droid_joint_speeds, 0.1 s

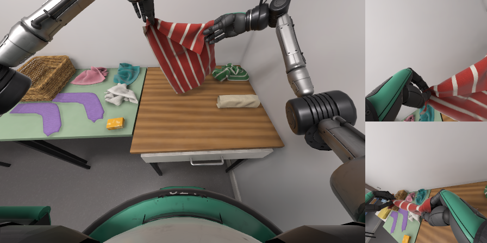R joints 65 22 -22 60 89 -74 34, 643 -89 1162, -26 91 -32, 96 20 -21, 0, tips 16 45 124, 21 54 127, 3 50 125, -13 47 121, -28 49 110. L joints 87 34 -64 93 36 -74 54, 654 109 1195, 41 0 -91, -91 0 -41, 0, tips 16 -44 122, 16 -58 125, 5 -55 125, -12 -50 121, -28 -52 109. Torso joints 304. Base. Head 0 52. Camera 104 0 1348, 57 0 -82, 0 -100 0

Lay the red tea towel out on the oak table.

[0.07, 0.04, -0.18, 0.04, -0.18, -0.16, 0.44, 1.00, 0.000, 0.000, 0.000, 0.000, 0.000, 0.000, 0.000, 0.000, 0.000, 0.000, 0.000, 0.000, 0.000, 0.000, 0.000, 0.00, 0.00, 0.00, -0.02, 0.00, 0.02, -0.01, 1.00, 0.000, 0.000, 0.000, 0.000, 0.000, 0.000, 0.000, 0.000, 0.000, 0.000, 0.000, 0.000, 0.000, 0.000, 0.000, 0.000, 0.000, 0.000, 0.00, 0.00, 0.00]
